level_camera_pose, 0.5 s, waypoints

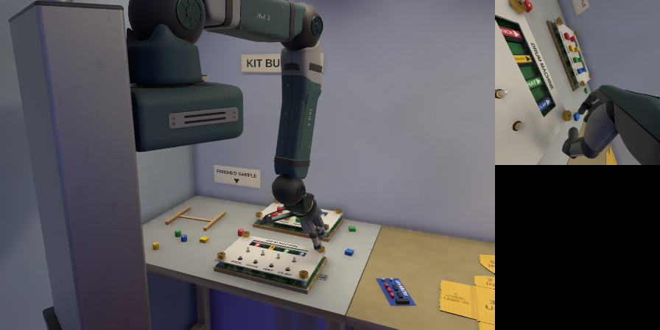R 192 484 982, 40 91 -6, 28 -6 96, 18, tips 17 24 107, 17 70 108, 6 43 74. Base. Camera 550, 0 26 97, 100 1 0
R548621496540591494528494596018t500500500i500500500m500500500 B500500500

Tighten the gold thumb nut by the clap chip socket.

R550627500550586493514500599018
